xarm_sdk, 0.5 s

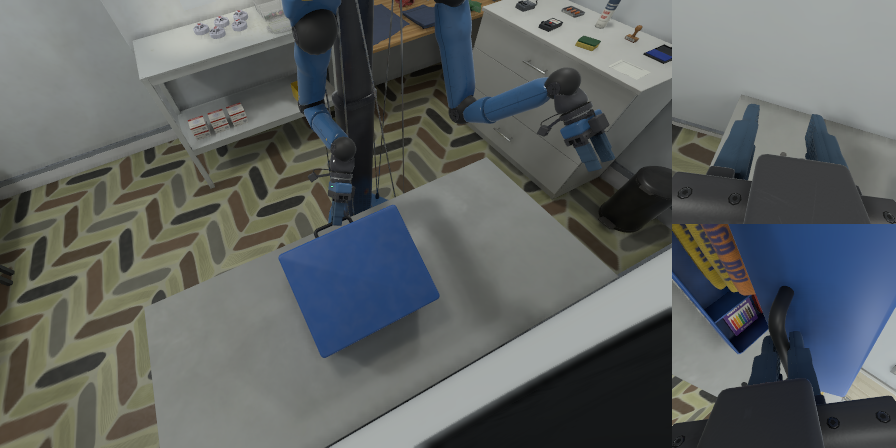R 351 -335 1019, 57 -47 -68, 76 -3 65, 12. L 651 299 1199, 82 8 -57, 10 -100 0, 46. Base. Camera 862 -535 1823, -52 20 -83, 46 88 -8
right.set_servo_cartesian([351.3, -334.9, 1018.6, 136.2, 19.9, 69.9])
right.set_gripper_position(108)
left.set_servo_cartesian([650.8, 299.1, 1198.5, 179.9, -55.1, 5.6])
left.set_gripper_position(415)
base.move(0.0, 0.0, 0.0)

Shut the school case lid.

right.set_servo_cartesian([320.5, -334.4, 951.0, 137.6, 20.1, 70.6])
right.set_gripper_position(81)
left.set_servo_cartesian([651.5, 298.9, 1198.0, 179.9, -55.0, 5.6])
base.move(-0.1, -0.1, 0.0)
